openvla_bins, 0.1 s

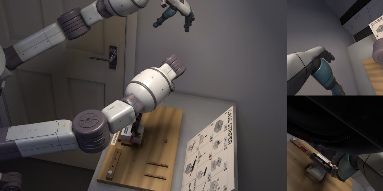R -17 55 1506, -9 77 64, -99 -11 -1, 17, tips 21 39 153, 34 77 155, 9 77 154. L 122 -302 1468, -27 52 81, -95 -4 -30, 119, tips 21 14 152, 30 -130 154, 6 -130 154. Base. Camera 1157, 6 -78 -63

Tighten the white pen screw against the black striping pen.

128 128 128 128 128 128 37 128 128 128 128 128 128 128 128 128 128 128 128 128 128 128 255 128 128 128 128 128 128 128 128 128 128 128 128
